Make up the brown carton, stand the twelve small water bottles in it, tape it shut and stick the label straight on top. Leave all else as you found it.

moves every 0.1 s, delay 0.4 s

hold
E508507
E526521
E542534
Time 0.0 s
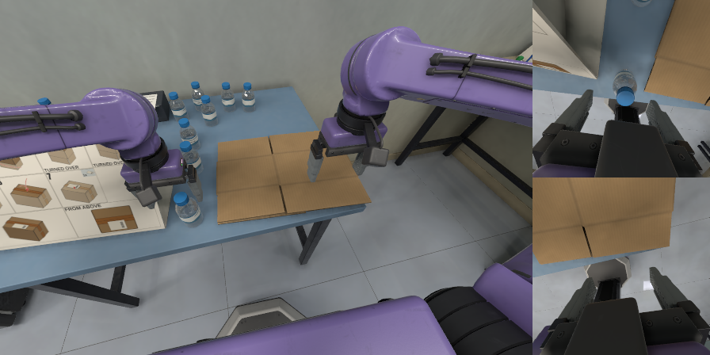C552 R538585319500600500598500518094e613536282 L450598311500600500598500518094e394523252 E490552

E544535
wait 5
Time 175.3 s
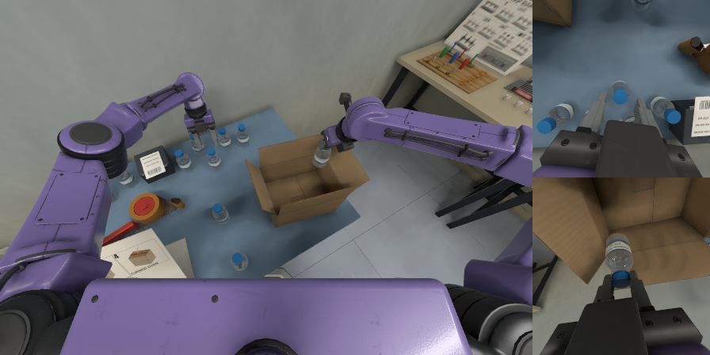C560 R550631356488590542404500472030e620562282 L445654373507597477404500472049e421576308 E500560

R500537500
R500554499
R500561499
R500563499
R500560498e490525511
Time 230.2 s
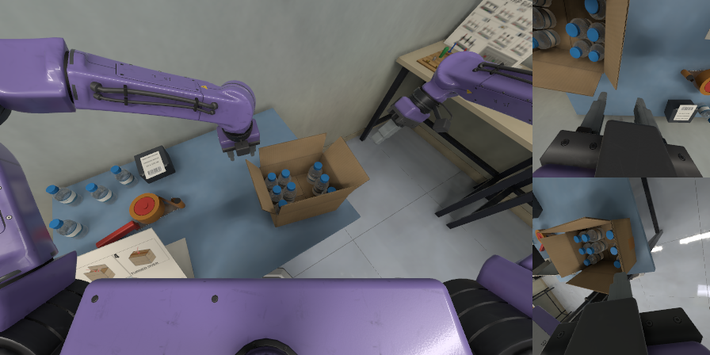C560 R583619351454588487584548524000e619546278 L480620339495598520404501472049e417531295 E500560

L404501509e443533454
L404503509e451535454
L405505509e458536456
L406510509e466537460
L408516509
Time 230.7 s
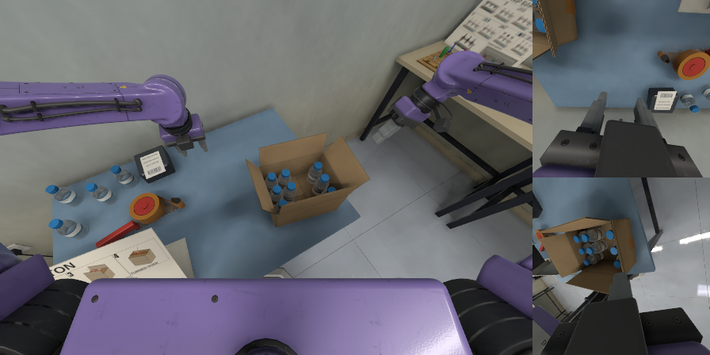C560 R583618351454588487584548524000e619546278 L445620343495598520404501472049e391537281 E500560

L410526509
L413535508
L415544508
L417549508
L418552508
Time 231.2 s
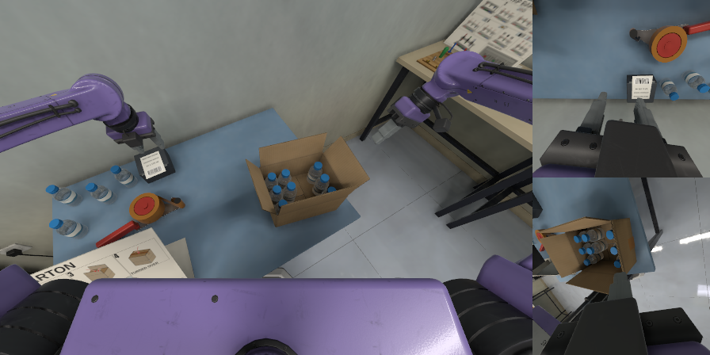C560 R583618351454588487585548524000e619546278 L411622347495598519404501472049e375550265 E500560

L418553508
L418554507
L421551507
L440538505
hold
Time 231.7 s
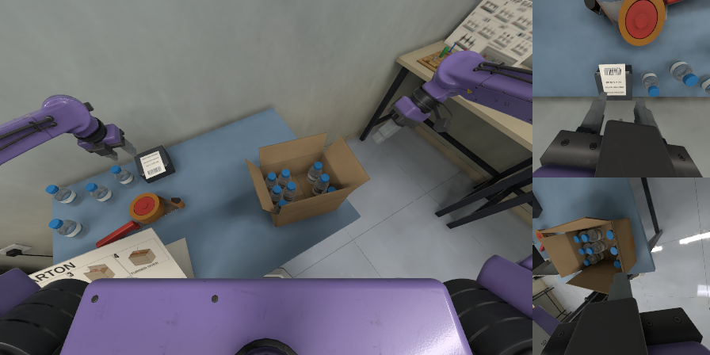C560 R583618351454588487585548524000e619546278 L381638350495598519404501472049e371559260 E500560

L482510501
hold
L498501500
hold
L499503500
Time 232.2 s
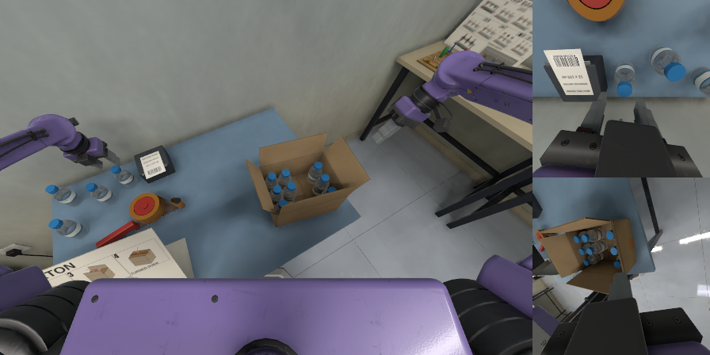C560 R583618350454588487585548524000e619546278 L358653352495598519404500472049e373563266 E500560

L499512500
L500522500
L501531500
L501534501
L501526501
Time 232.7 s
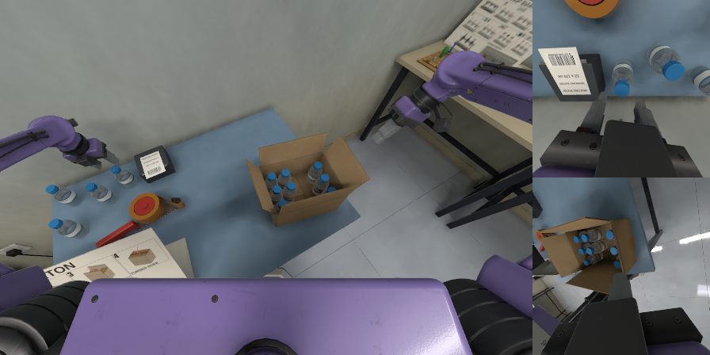C560 R583618351454588487585548524000e619546278 L357654352494598519404500472049e373564267 E500560

L500516501500500500469
hold
hold
L500501499
hold
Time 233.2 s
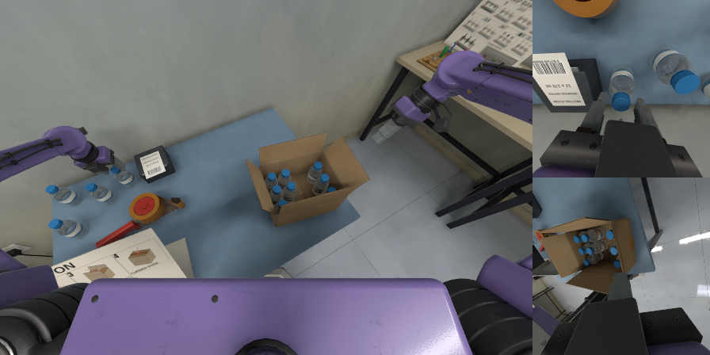C560 R583618351454588487585548524000e619546278 L357664353494598519404500472049e375566272 E500560

hold
L500499500
L500492500e497501495
L501481499e495496489
L508461499e491491481
L518443498
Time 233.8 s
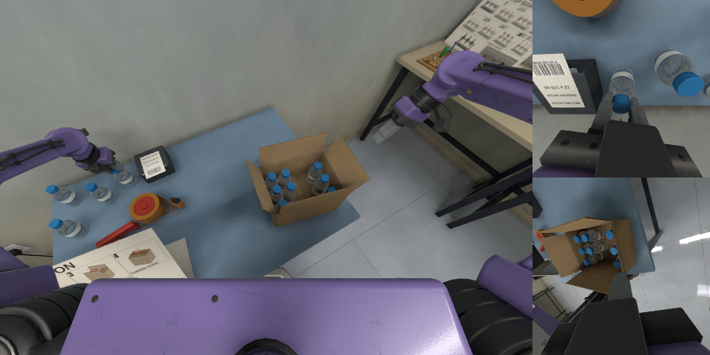C560 R583618351454588487585548524000e619546278 L357665353494598519404500472030e375567272 E500560

L534431498
L548427497
L557427496
L561428495
L562428495
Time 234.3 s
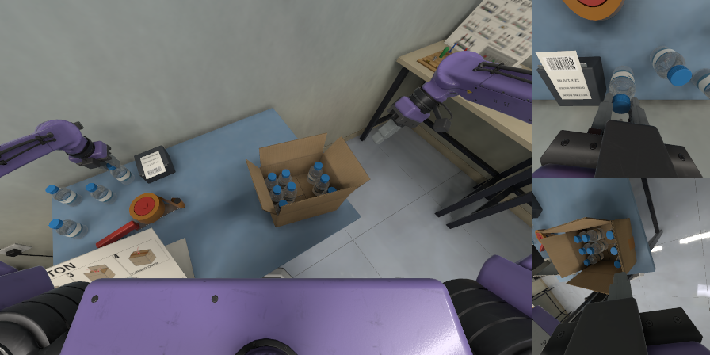C560 R583618350454588487585548524000e619546278 L360655352494598519404500472030e374565268 E500560

L563427495
L564427495
L564427494500501500500
L565430494e511468507
L566433494e515465511
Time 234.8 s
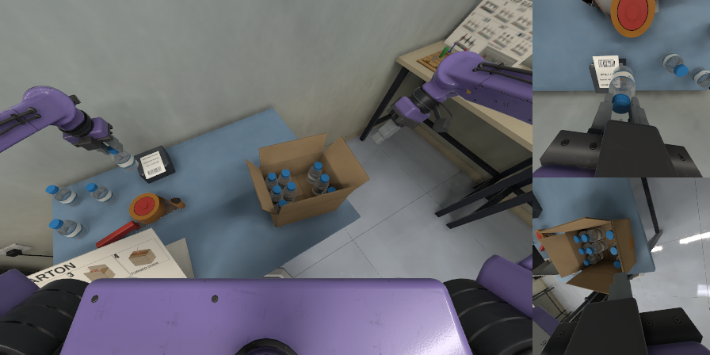C560 R583619351454588487585548524000e619546278 L380629351494598519404500472030e371559259 E500560

L570442494
L575452493
L581465493
L586477492
L591487492e539462529
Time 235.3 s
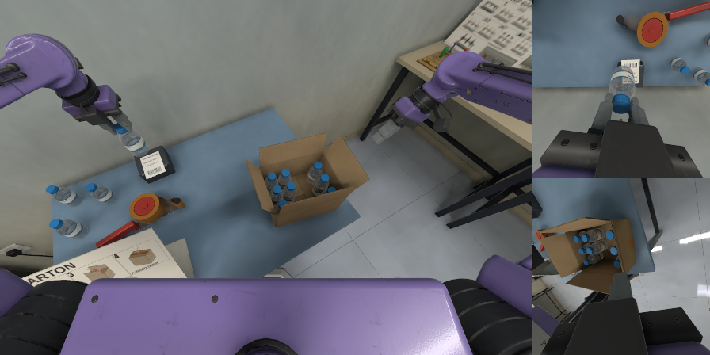C560 R583618351454588487585548524000e619546278 L403603349494598519404500473030e374549260 E500560

L594494492e545465532
L595498492e550468534
L596499491e556470534
L597500491e561473533
L597500491e565477531
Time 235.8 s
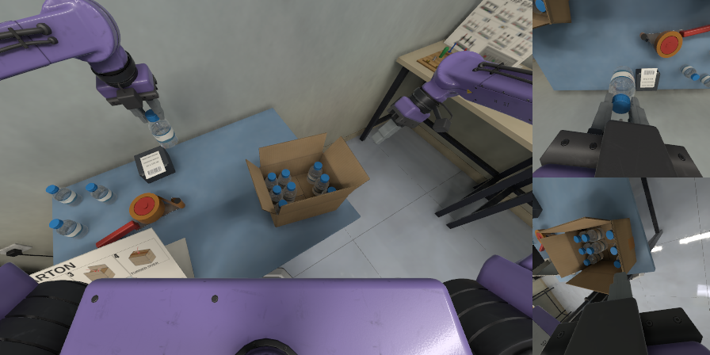C560 R583618351454588487585548524000e619546278 L436592347494598519404499473030e387531271 E500560

L597502491e569482530
L596504491e573487528
L596508491e575493526
L596512491500500499500
L596515492
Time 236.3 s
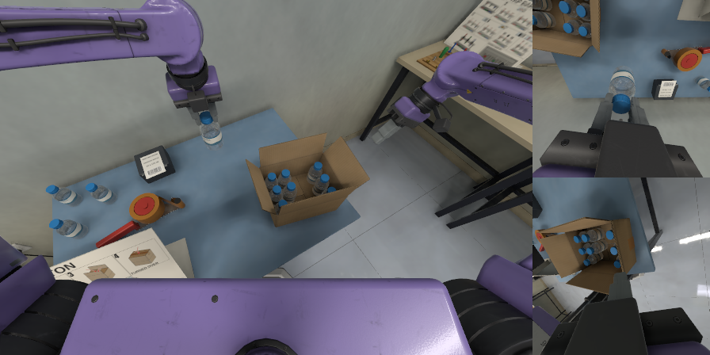C560 R583618351454588487585548524000e619546278 L467591345494598519404499473030e404523280 E500560

L596517491
L595518492
L594519491e582525509
L588524491e578532506
L580531492e568541508
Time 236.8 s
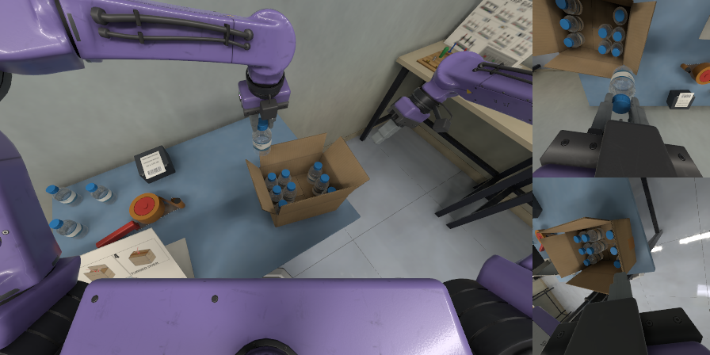C560 R583619351454588487585548524000e619546278 L502595342494598519404499472030e432520290 E500560

L560547494e552545511
L540563496e536547514
L521578497e520551519
L510583498e509555522
L504565499e503545518
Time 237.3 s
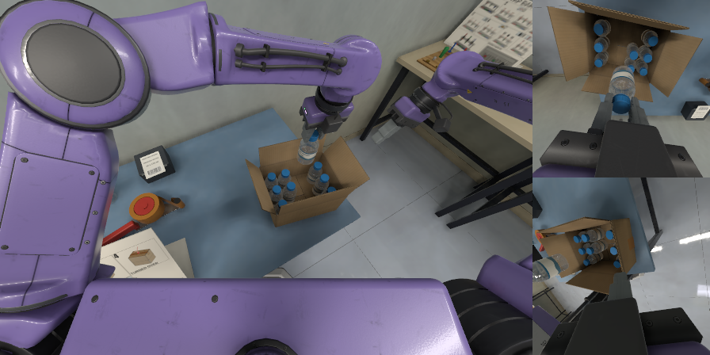C560 R583618351454588487585548524000e618546278 L534603340494598519404499472030e461528294 E500560

L502541498e500530512
hold
L500506498
hold
hold
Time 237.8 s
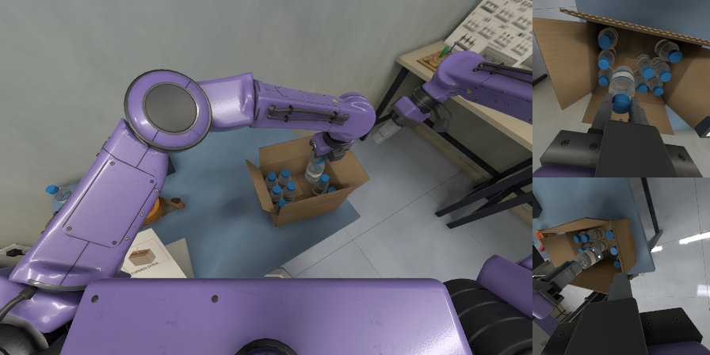C560 R583619350454588487585548524000e619546278 L541630339494598519404500472030e470549301 E500560

L499519500e501514504
L500537501e502527506
L500555500e503542508
L500561500e504550508
L499563500e504550505
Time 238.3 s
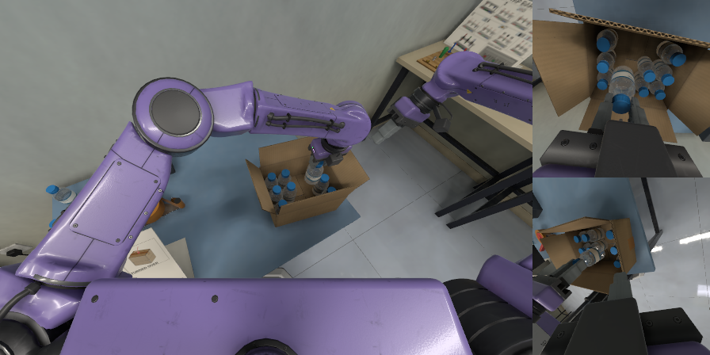C560 R583619351454588487585548524000e619546278 L541632339495598519404500473030e469550302 E500560

Re499498501 L499560500e503551502
L499550500e504543500
L499537499
L499522500
L499511499500500500510
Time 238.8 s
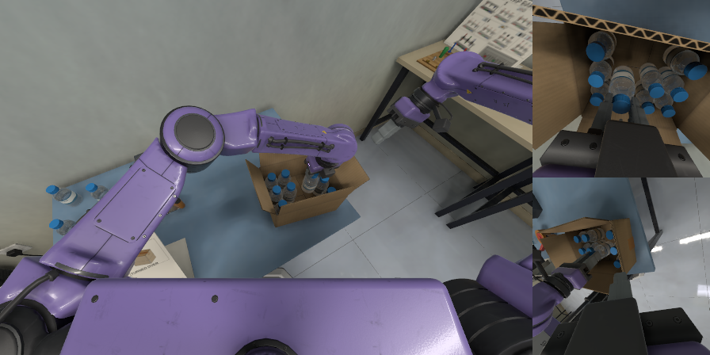C560 R583619351454588487585548524000e619546278 L541654339494598519404500473030e471568304 E500560

L500504500500499500509
hold
hold
L500500500500500500500
hold
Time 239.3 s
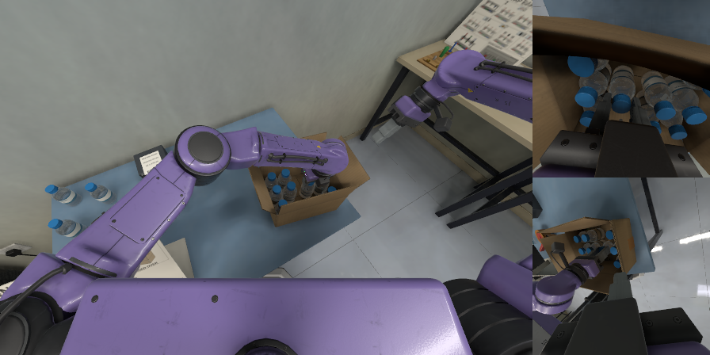C560 R583618351454588487585548524000e618545278 L541662339495598519404500472039e471575304 E500560

L500497499
L500481499
L500461500
L499439500e489462505
L497425500e485457505
L488423499499499500500
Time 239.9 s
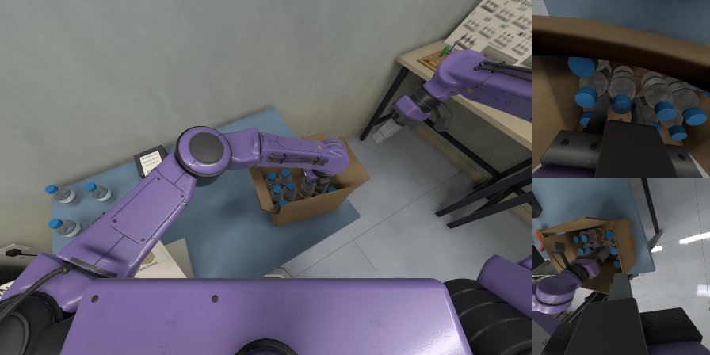C560 R583618351454588487585548524000e618545278 L541662339495598519404500472039e471574304 E500560

L475430499498498499510
L454446498495495498500
L435461497493493497500e429467510
L420473496491491496500e415474507
L412479495491491496500e410481502
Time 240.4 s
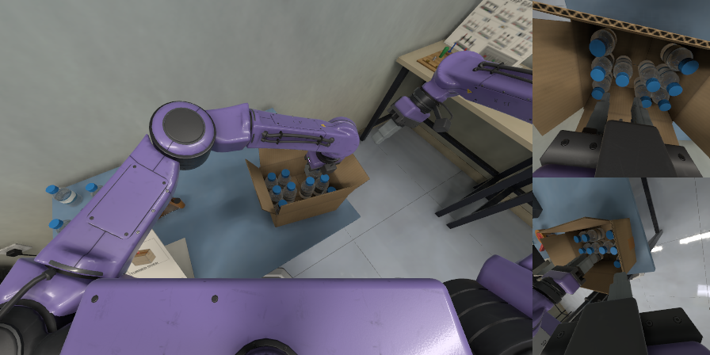C560 R583618351454588487584548524000e618546278 L540641339495598519404500472039e467563305 E500560

L409481495491490495500e408485494
L409482495490490496500e410490487
L409484495490490496500e413495480
L409486495490490496500e415499473
L408490495491492496500e419503467
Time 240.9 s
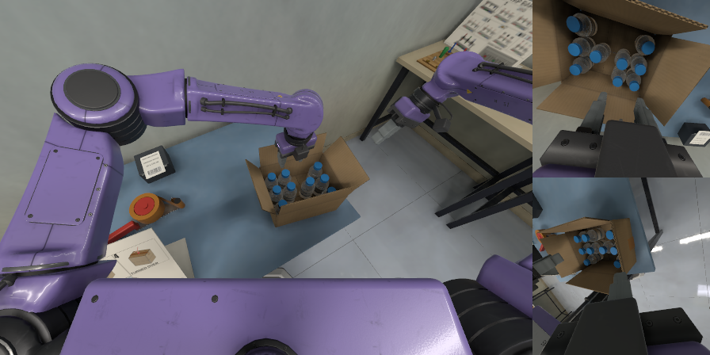C560 R583619351454588487584548524000e619546278 L516627338498599511407502463049e443550308 E500560

L407492496493493497500e423506461
L406496495494494498500e429511457
L406498496495495498500
L407499496495495498500
L407500496495496498500
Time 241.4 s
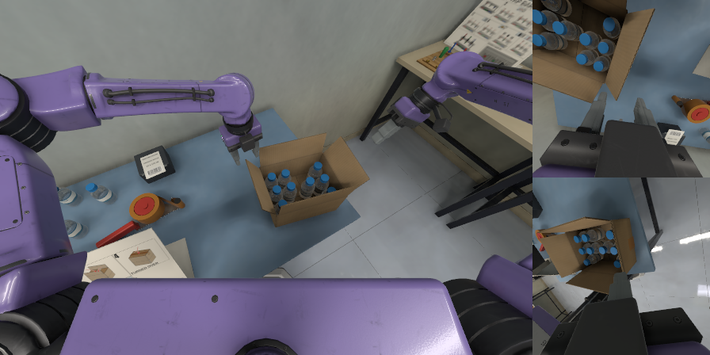C560 R583619351454588487584548524000e618546278 L483622337504600500412503452049e410548301 E500560

L407501496495496499500
L406501496495496499500e460521449
L406502496495496499500e467523453
L406502497495495499500
L407506496495495498500
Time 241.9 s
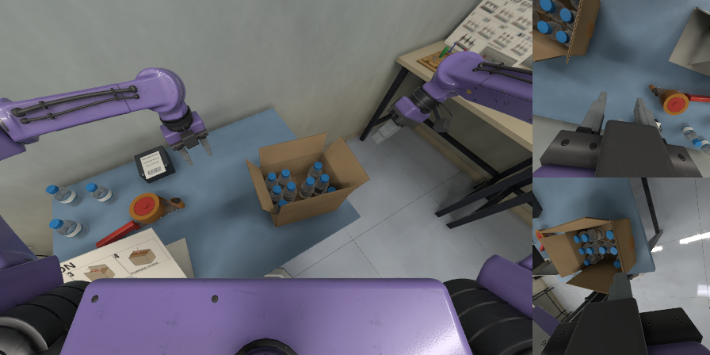C560 R583618351454588487584548524000e619546278 L446620336508600495416504446049e382554280 E500560

L408510496495495499500
L410518496496496499500
L412525496496496499500
L414533497496497499500
L415539497496497499500
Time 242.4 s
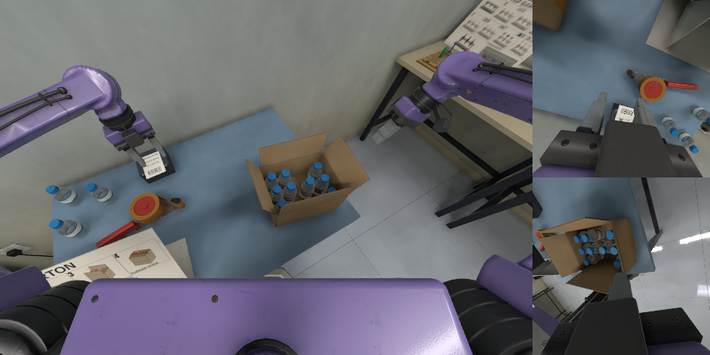C560 R583619351454588487585548524000e619546278 L416621335510599490419503442049e373560267 E500560

L416543497497497499500
L416545496497497499500
L416545496497496499500
L417545496e508512525
L421543497498497500500e512516534
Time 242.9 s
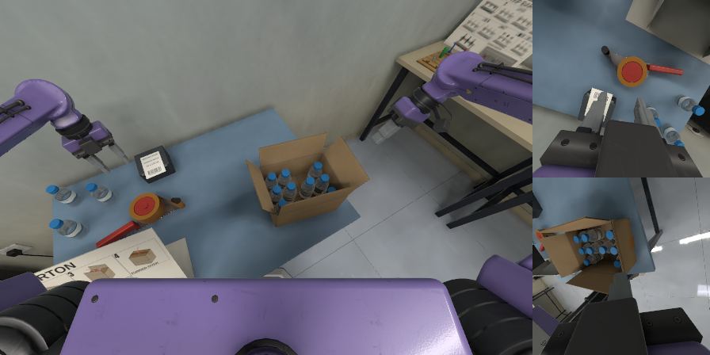C560 R583619351454588487585548524000e619546278 L384631334513598486422502438049e370565259 E500560

L426540497498497500500e519524542
L440532498
L460521498
L479512499
hold
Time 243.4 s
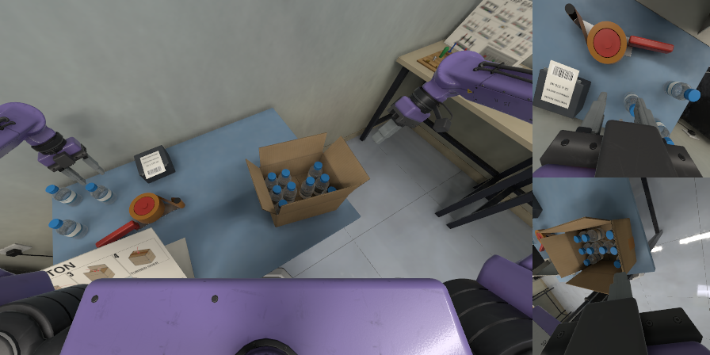C560 R583618351454588487585548524000e619546278 L355646333517597482424501435049e372568266 E500560

hold
hold
hold
hold
hold
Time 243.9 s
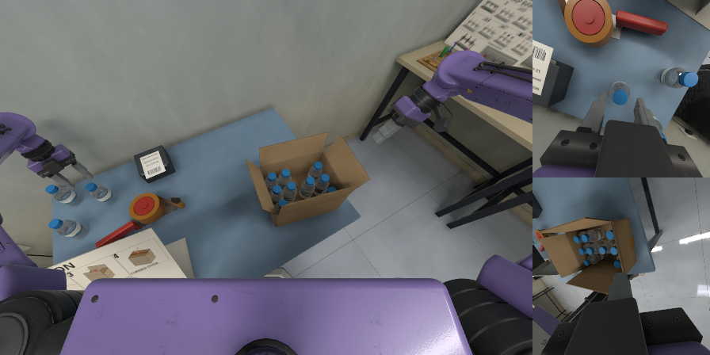C560 R583618351454588487585548524000e619546278 L342653333517597482425500433049e377574276 E500560

L500510500
L500521500
L501531501
L501534501
L500527501
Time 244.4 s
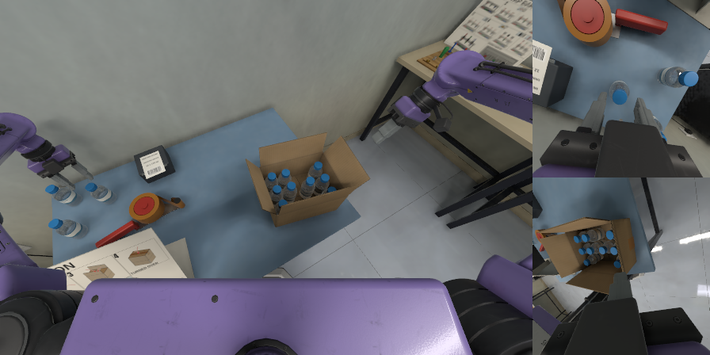C560 R583618351454588487585548524000e619546278 L342653333516597482425500434049e378574276 E500560

L500516500500500500469
L500507500
hold
hold
hold
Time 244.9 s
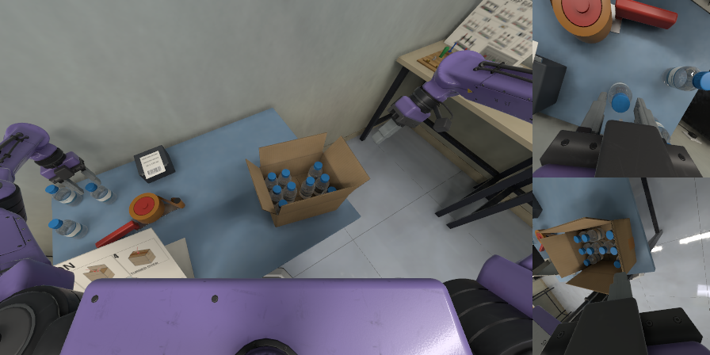C560 R583618351454588487585548524000e619546278 L342663333517597481425500434049e381580280 E500560

hold
L500500500
L500492500
L501482500
L508463500
L520447499500501500500
L538438498500502500500
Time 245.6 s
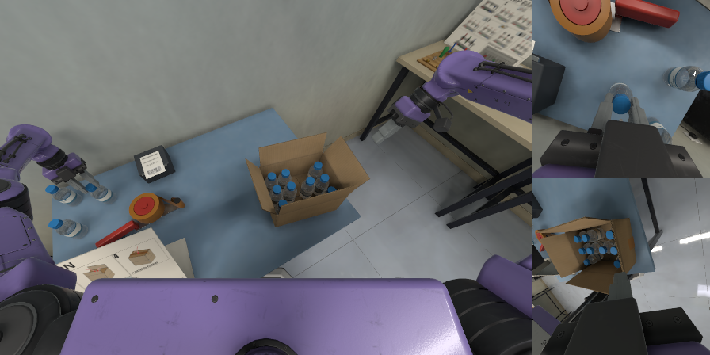C560 R583618351454588487585548524000e618546278 L342664333516597481425500433030e382582281 E500560

L554436496500504500500
L565437496500505499500
L570438497500506499500
L572439497500506499500
L572439497499506499500e494494482
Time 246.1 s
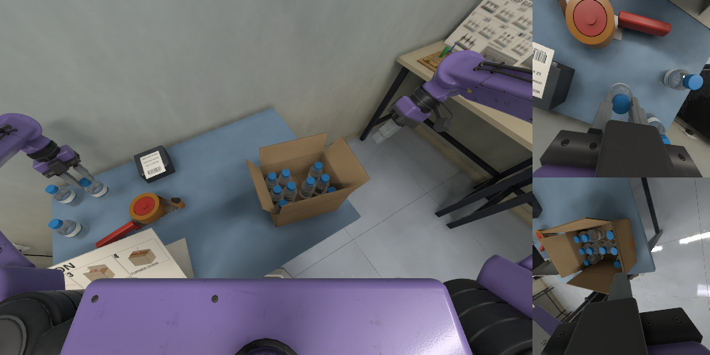C560 R583618351454588487585548524000e619546278 L346652333516597481425500434030e376572273 E500560

L572439496499505500500e498491490
L572439496499505500500e500490497
L572441496500505500500
L574445496500506500500
L577453496500506500500
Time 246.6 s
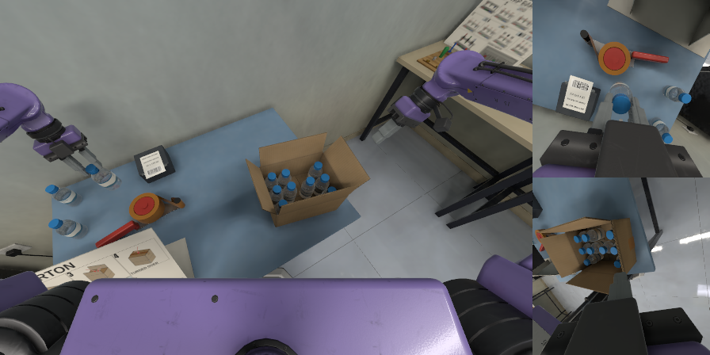C560 R583618351454588487585548524000e619546278 L371630332515597481421500439030e370565260 E500560

L581462496499506500500
L585473496499506499500
L588482496499505499500
L591490496499505499500
L593495495500505500500e526478538
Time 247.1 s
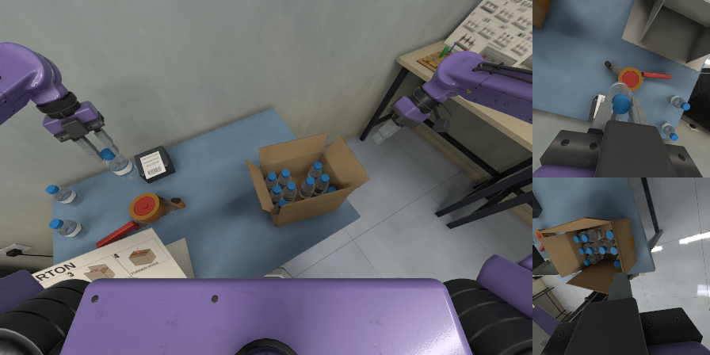C560 R583618351454588487585548524000e619546278 L397610331513597480417500444030e371560260 E500560

L594498495500505500500e531480542
L595499495500506499500
L595500495500506499500
L595500495500506499500
L595500495500505499500
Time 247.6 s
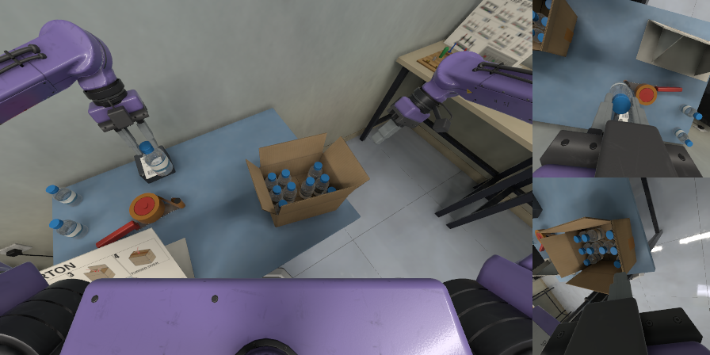C560 R583618351454588487585548524000e619546278 L429602330512597478413499450030e377551271 E500560

L595500495500505499500e560485543
L595499495500505499500e565490541
L595499495500505499500
L595500495500505499500
L596500495500506499500
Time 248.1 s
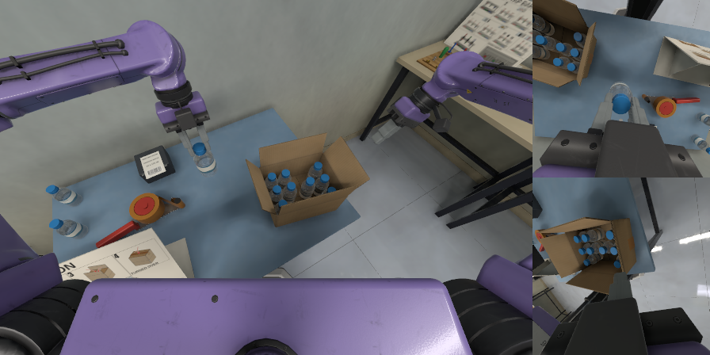C560 R583618351454588487585548524000e619546278 L462602329510597478410499457030e393543287 E500560

L596500494500506499500e582502523
L596499494500506499500
L596499494500505499500
L594501494500505499500
L589507494500505499500
